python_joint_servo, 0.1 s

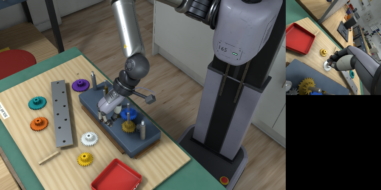R joints 128 41 40 110 -112 -59 98, 539 -171 1001, 0 -1 -100, 91 -41 0, 0, tips 13 39 103, 20 44 105, 5 43 104, -8 34 53. Torso joints 815. Base. Camera 928 239 1730, -54 -40 -74, -60 80 1
arm.servo_j([2.235, 0.713, 0.703, 1.924, -1.952, -1.034, 1.704])
arm.gripper.move(0.000)
arm.move_thumb(0.013, 0.039, 0.103)
arm.move_index(0.020, 0.044, 0.105)
arm.move_middle(0.005, 0.043, 0.104)
arm.move_ring(-0.008, 0.034, 0.053)
torso.move(0.815)
base.move(0.000, 0.000, 0.000)

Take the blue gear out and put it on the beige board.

arm.servo_j([2.369, 0.799, 0.687, 2.066, -1.917, -1.093, 1.676])
arm.gripper.move(0.031)
arm.move_thumb(0.013, 0.015, 0.104)
arm.move_index(0.021, 0.062, 0.106)
arm.move_middle(0.005, 0.065, 0.105)
arm.move_ring(-0.008, 0.034, 0.056)
